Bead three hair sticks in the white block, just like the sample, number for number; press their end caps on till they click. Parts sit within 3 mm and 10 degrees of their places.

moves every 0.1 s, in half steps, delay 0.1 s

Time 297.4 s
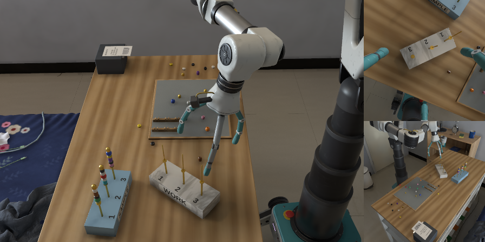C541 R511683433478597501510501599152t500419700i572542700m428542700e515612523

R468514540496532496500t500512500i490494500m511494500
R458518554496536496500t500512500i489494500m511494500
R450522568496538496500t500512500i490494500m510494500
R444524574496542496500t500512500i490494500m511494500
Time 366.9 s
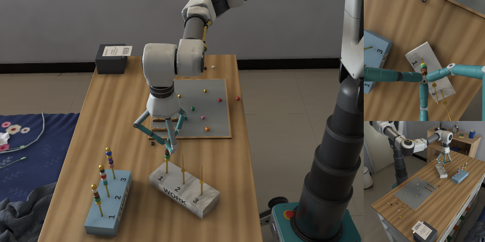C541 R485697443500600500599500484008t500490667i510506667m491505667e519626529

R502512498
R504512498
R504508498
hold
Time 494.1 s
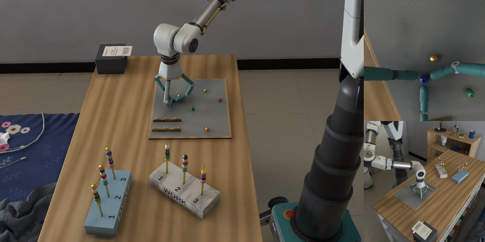C541 R485734536501600500572499430023t500482667i516509667m484509668e552630590

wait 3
Rt500504500i496498500m505498499
hold
Rt500504501i496498500m505497500
Rt500504500i496498500m504497500
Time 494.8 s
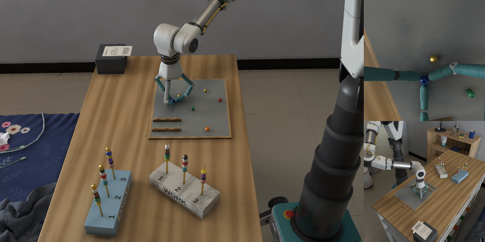C541 R485734536501600500572499430014t500486667i512507667m488507667e552630590

Rt500505500i496498500m504497500
Rt500501500i499500500m500499500
Rt500502498i498499498m503499498
hold
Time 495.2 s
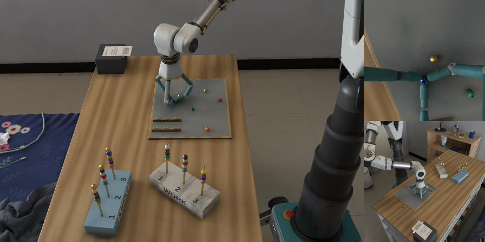C541 R485733536501600500572499430011t500488668i510506668m489506668e552630590

R502496498
R502492498
R504480488t500501500m502498499
R508464472
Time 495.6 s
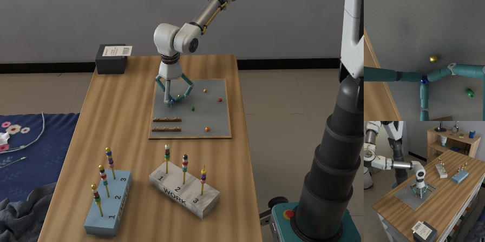C541 R485733535501600500572499430011t500488667i510506667m490506667e552630590

R512456452500496500500
R516456436500490500500
R520460420500484500500
R524458400500482500500
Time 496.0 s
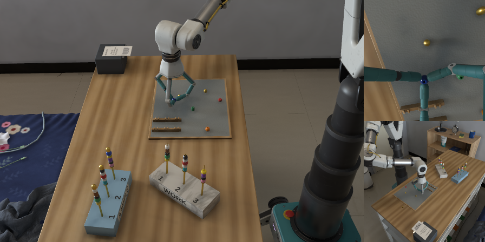C541 R487726526500600500575500434011t500488667i510506667m490506667e550629588

R528456384500482500500
R530454376500480500500e454506450
R531456374500480500500e452504444
R529454374500480500500
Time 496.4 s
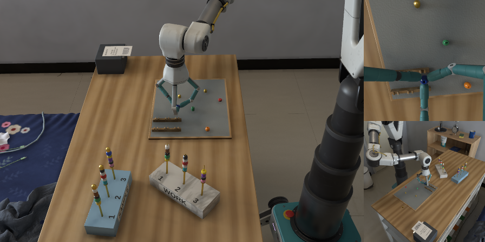C541 R491718506500600500582500443011t500488667i510506667m490506667e543631580

R531456374500482498500
R529454376500482498500
R529454376500482498500
R529454376500480500500
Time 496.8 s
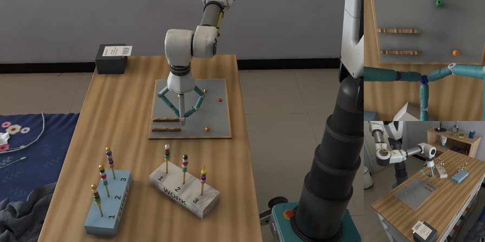C541 R496711484501600500588499453011t500488667i510506667m490506667e534632567

R531454374500480500500
R531454374500480500500
R529454374500482500500
R529454374500482500500
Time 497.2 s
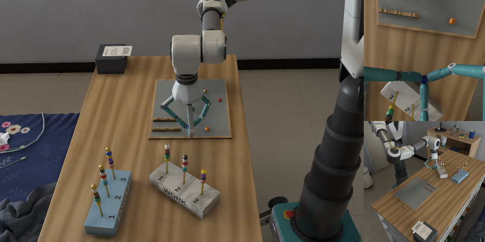C541 R501703463501600500593499463011t500488667i510506667m490506667e526632550

R529454376500480500500
R529454376498480500500
R530456378498480500500
R528458384498482502500
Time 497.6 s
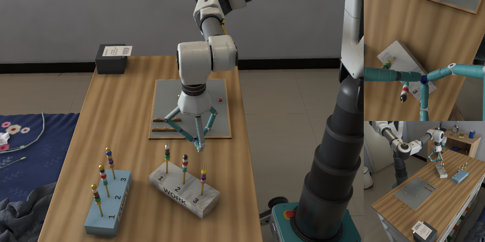C541 R506696441501600500597499474011t500488667i510506667m490506667e521630531

R524464400500482502500
R520472420500486502500
R518484440500490500500
R512498456
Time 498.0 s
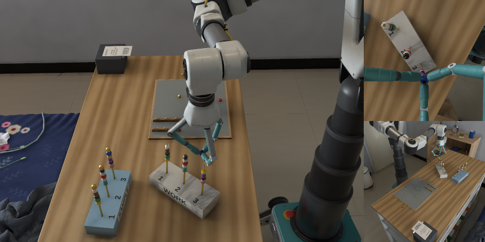C541 R509691426500600500599500483011t500488667i510506667m490506667e519627516

R508504472
R506504484
hold
hold
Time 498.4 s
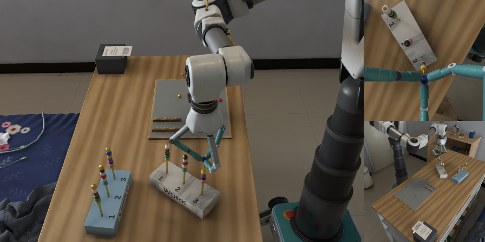C541 R510692422501600500599499484011t500488667i510506667m490506667e519628513

hold
R502502500
R500506500
R500510502
R500510500m503499498
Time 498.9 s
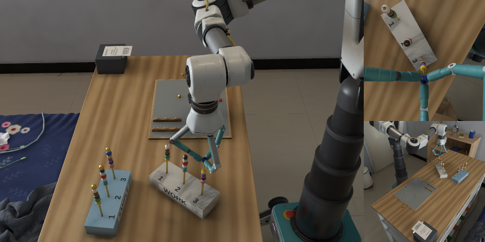C541 R510692423501600500599499484011t500488667i510506667m490506667e520628513

R500510500
R500510498
R502508498
R502508498
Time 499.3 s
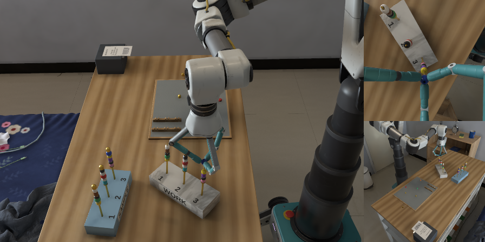C541 R510694423501600500599499484011t500488667i510506667m490506667e520629514

R502506498
R502508500
R504510498
R504512500
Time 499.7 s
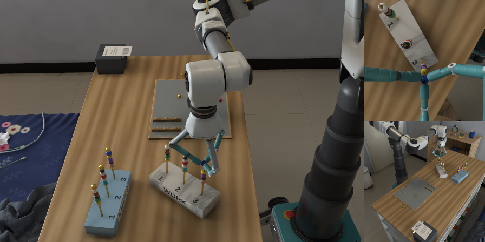C541 R510696423501600500599499484011t500488667i510506667m490506667e520630514

R504512498
R502512498
R502512498
R502512498
